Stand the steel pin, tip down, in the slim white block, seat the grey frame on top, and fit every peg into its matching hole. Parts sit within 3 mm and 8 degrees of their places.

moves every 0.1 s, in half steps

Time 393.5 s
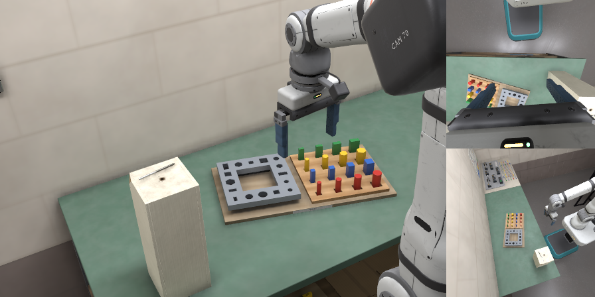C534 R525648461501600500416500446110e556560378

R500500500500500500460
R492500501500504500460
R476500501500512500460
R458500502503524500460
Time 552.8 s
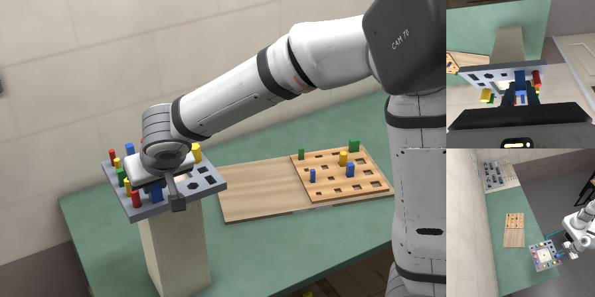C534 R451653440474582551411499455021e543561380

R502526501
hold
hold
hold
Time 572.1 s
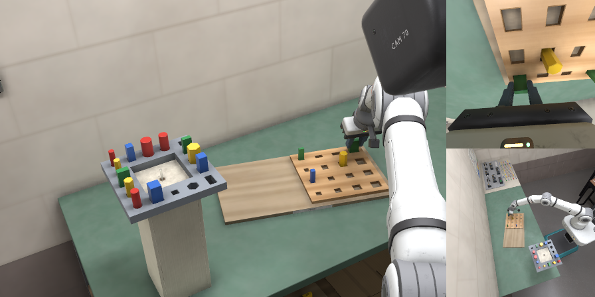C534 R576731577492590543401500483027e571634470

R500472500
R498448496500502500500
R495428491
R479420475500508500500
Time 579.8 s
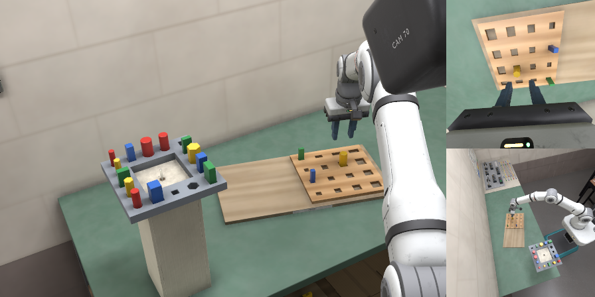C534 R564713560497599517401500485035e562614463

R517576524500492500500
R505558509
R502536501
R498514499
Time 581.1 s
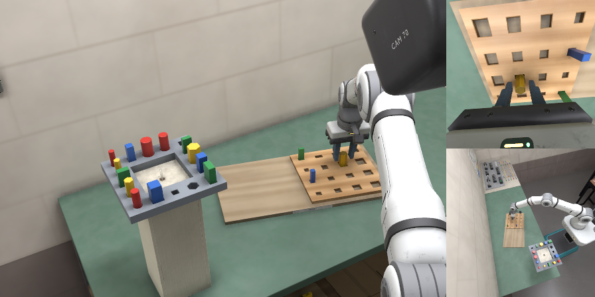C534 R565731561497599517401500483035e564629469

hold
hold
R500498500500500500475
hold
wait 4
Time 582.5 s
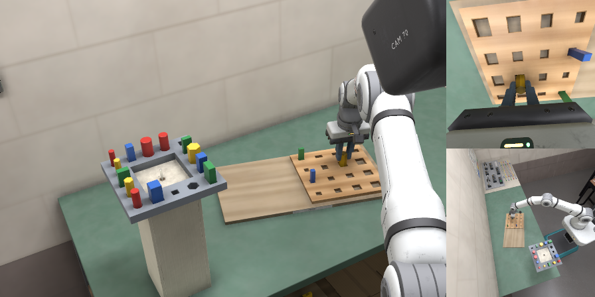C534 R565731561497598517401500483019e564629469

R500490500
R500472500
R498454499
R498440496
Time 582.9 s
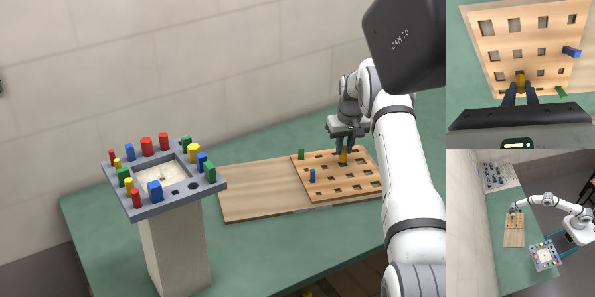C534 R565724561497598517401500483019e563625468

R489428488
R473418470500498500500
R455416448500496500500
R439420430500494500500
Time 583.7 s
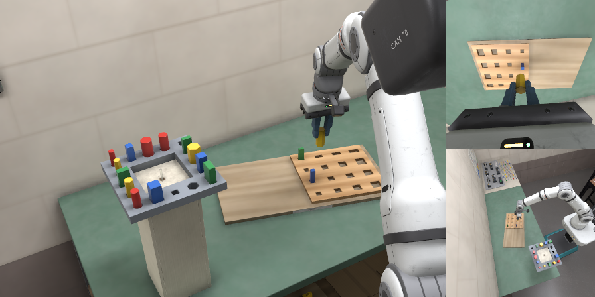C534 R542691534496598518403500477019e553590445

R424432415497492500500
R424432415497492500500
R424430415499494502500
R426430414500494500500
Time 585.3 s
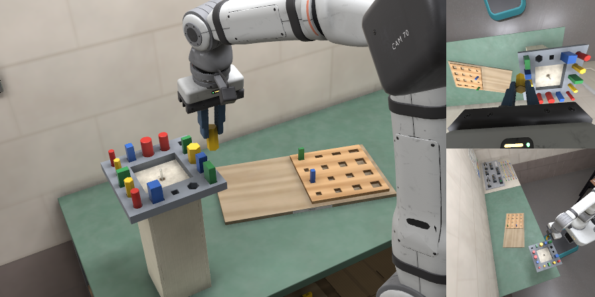C534 R477639458493598516410501457019e546561386

R429514422500494500500
R455544453
R478558480499498502500
R492552494
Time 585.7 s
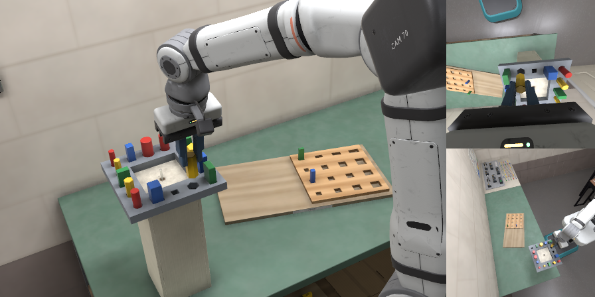C534 R469648449493598516411501455019e543561385

R498532499
R500512500
R500502500
hold
hold
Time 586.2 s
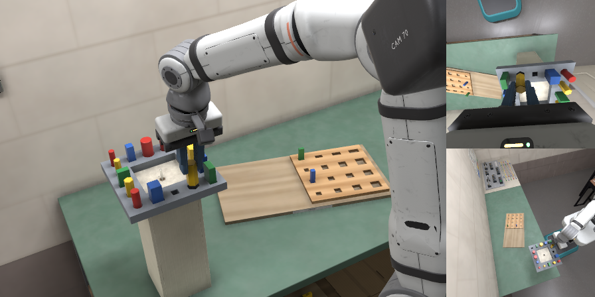C534 R469651449493598516411501455019e542562386

R500506500
R498514499
R498518499
R500518500500502500500
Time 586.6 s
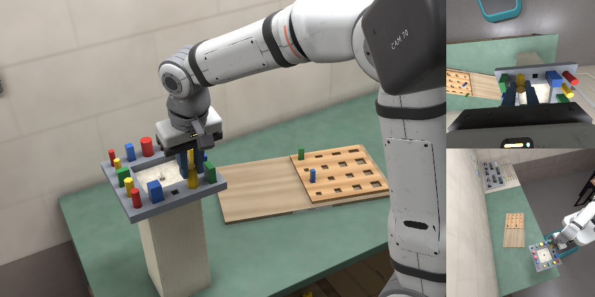C534 R468654449493598516411501455019e542562387

R500516500
R500512500
R500506500
R500502500
hold
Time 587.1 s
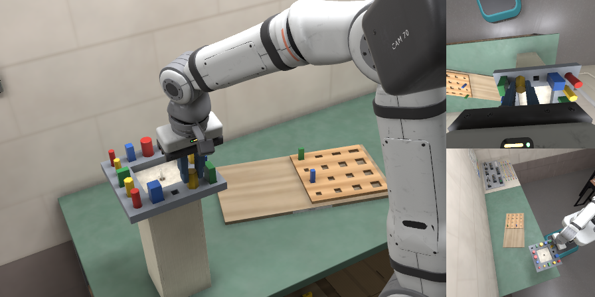C534 R469656449493598516410501456019e541562387

hold
R500502500500500500510
R500502500500500500508
hold
hold
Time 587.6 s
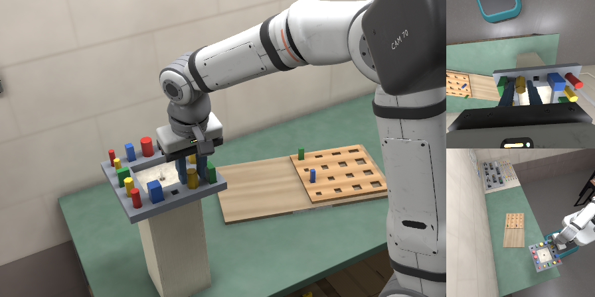C534 R468656449493598516410501456027e541562387

R500490500
R500474500
R502460501
R505452504
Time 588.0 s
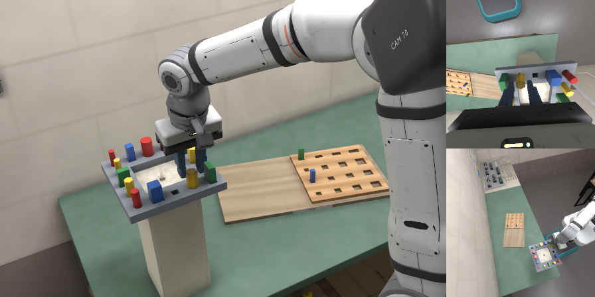C534 R469651449493598516410501456027e542562386

R518458522
R539472550498504499500
R559488576496506499500
R571502591496506499500
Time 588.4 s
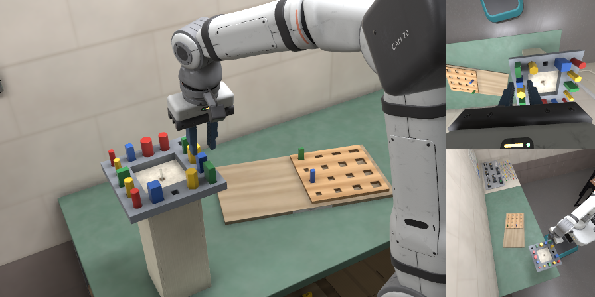C534 R476645459493599514409500458027e544562388

R575518597497508497500
R575536597497508497500
R572552592497508497500
R569564587497508497500
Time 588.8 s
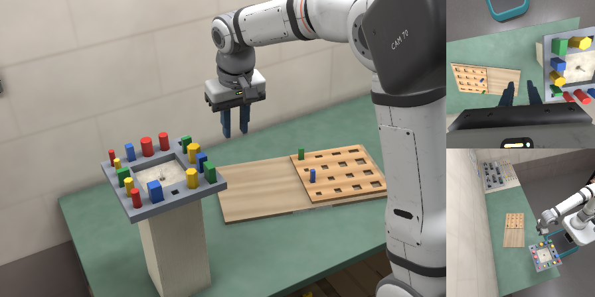C534 R492652480495599511407500463027e542564399

R567572583497508497500
R564578583497508497500
R564580583497508497500
R564580580497508497500
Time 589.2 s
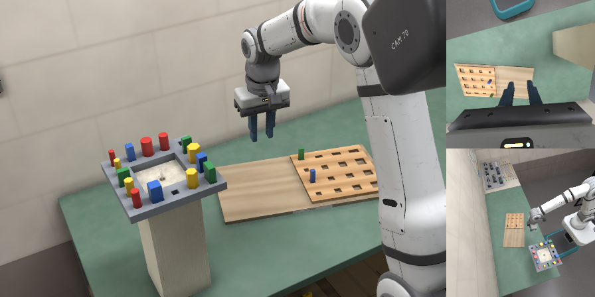C534 R506668498497600508405500469027e541570415

R564578580498508499500
R562578582498508499500
R562578582496508499500
R564578580496508499500
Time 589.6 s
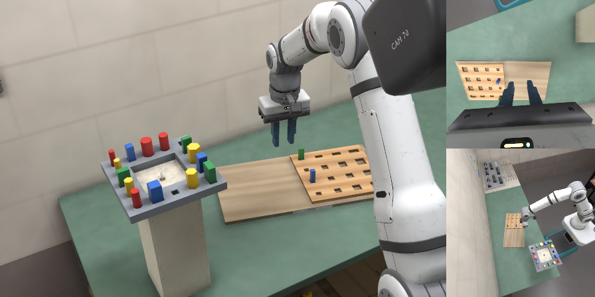C534 R519685515498600505403499474027e542581434

R564580580497508497500
R564578580497508497500
R561580580497508497500
R561582578498508499500
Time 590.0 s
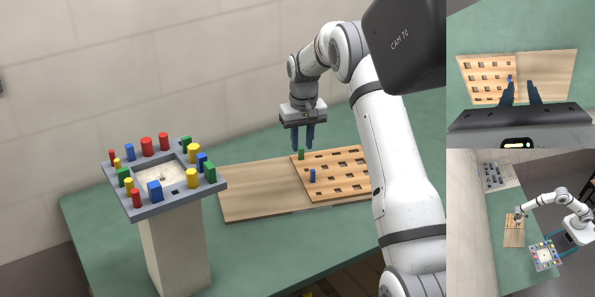C534 R533702533500600501402500480027e546598452

R548584562498506499500
R530586540
R513576519
R503556505
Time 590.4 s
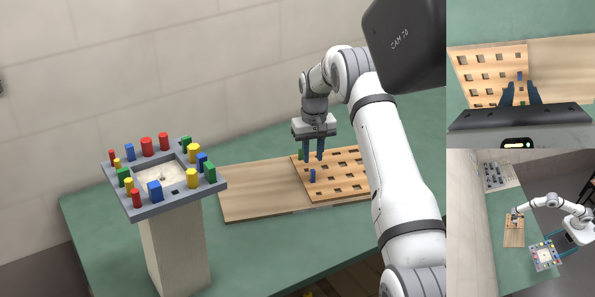C534 R540719543500600500401500483027e549614463

R500532500
R500514500
hold
hold
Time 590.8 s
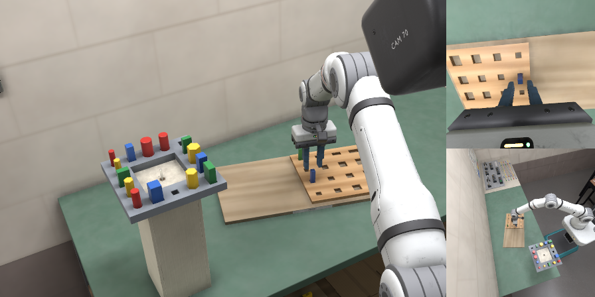C534 R541724543500600501401500483027e549616464

hold
R498514499500502500500
R498528499500504500500
R500534497498504499500
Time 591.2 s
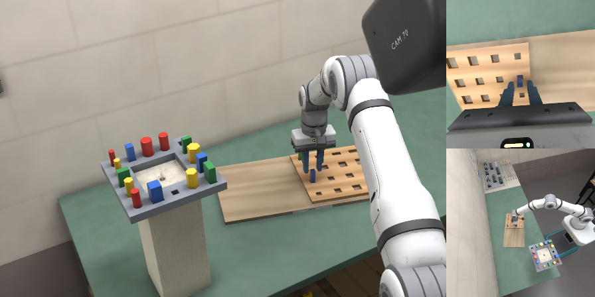C534 R540728543500600500401500485027e549618465

R501528498500504500500
R501516498
hold
hold
R500500500500500500479
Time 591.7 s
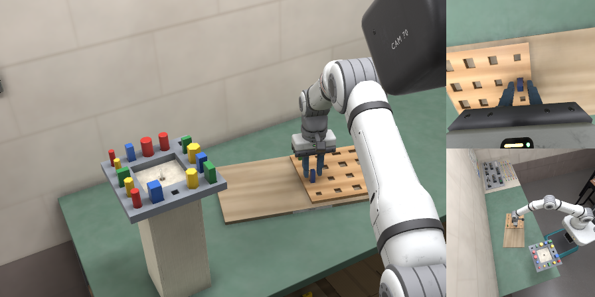C534 R541731542500600500401500486027e549620466

R500500500
hold
hold
hold
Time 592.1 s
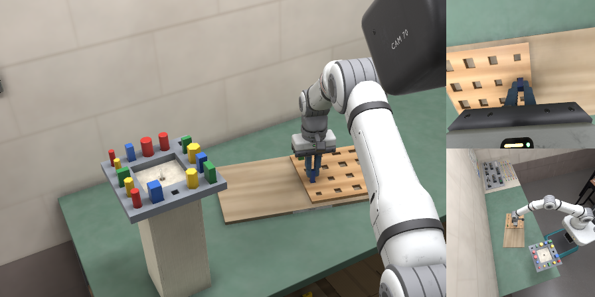C534 R541731543500600500401500486011e549620466

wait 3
R500496500
R500482500
R498464499
R498444496
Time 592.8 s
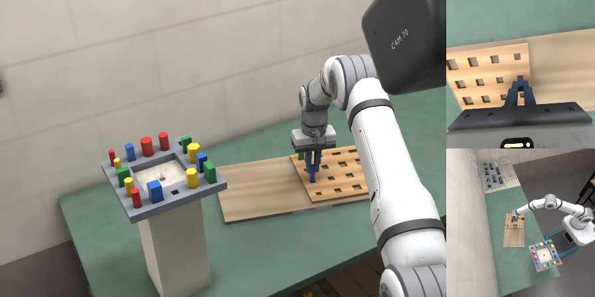C534 R540726542500600500401500486011e549618465

R492428491
R477416474498496499500
R461412453498494499500
R448414437500494500500
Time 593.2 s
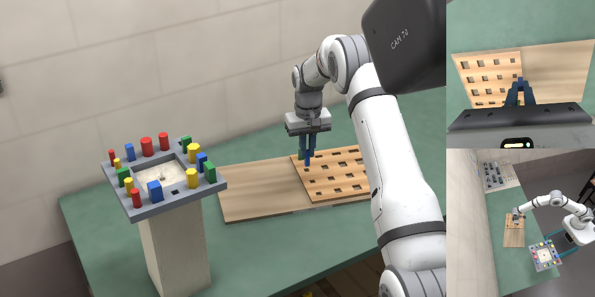C534 R534708535501600501401501483011e547604457

R440418428500494500500
R437420426497492500500
R437420426497492500500
R437422426499492502500
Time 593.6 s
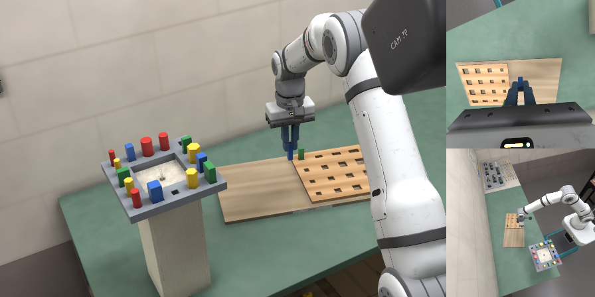C534 R521690519501600501402501478011e542588442

R435420424500492500500
R435420424498492499500
R437420426497492500500
R438422427499492502500
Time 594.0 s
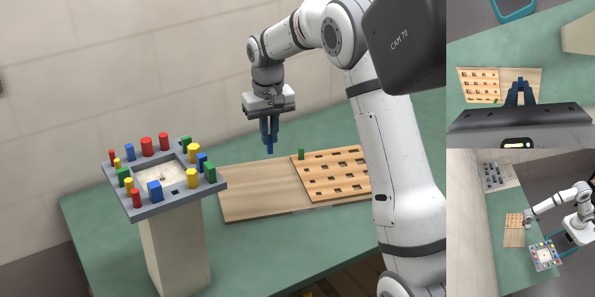C534 R507673503501600501404501472011e539576426

R437420426499494502500
R435420424498494499500
R437420426498492499500
R437422426499492502500
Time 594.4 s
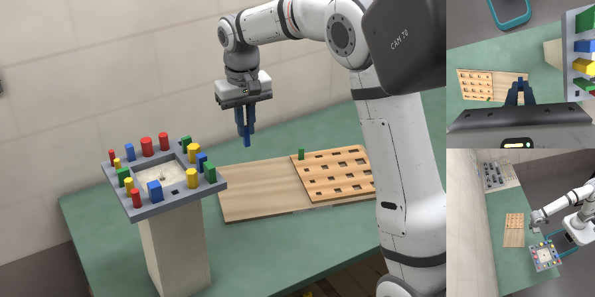C534 R494656486501600501406501467011e538569411

R435424424499492502500
R432432422497492500500
R428442418498492499500
R423458411500492500500
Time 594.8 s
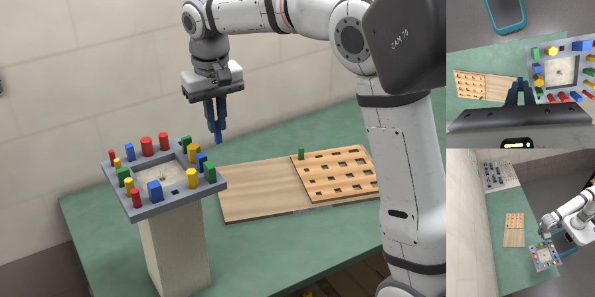C534 R479642468501600501408502462011e538565400

R421474407499492502500
R422488406499492502500
R423502411499492502500
R442528432
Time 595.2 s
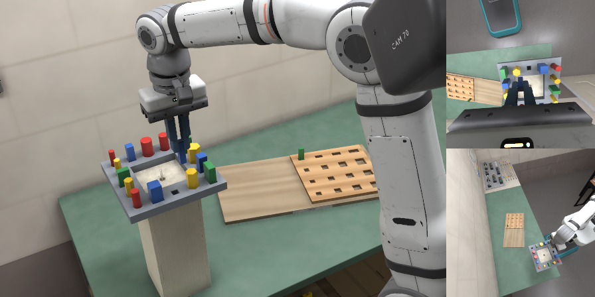C534 R463640449501600501410501456011e535564393

R463550457497498500500
R483552483
R493540497
R500522500
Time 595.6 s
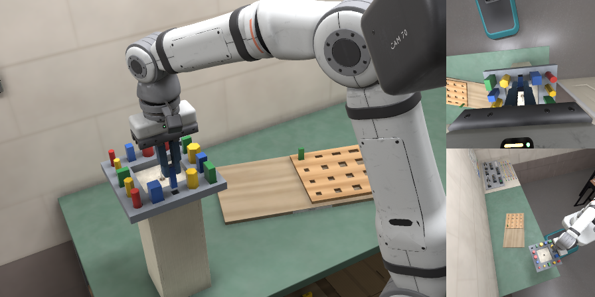C534 R460650445501600500410501456011e532565393

hold
hold
hold
R501508498500498500500
R501516498
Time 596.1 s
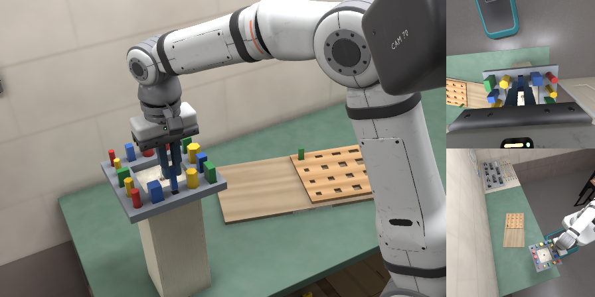C534 R460651445501600500410500455011e532565393

R500520500
R500518500
R500518500
R500516500
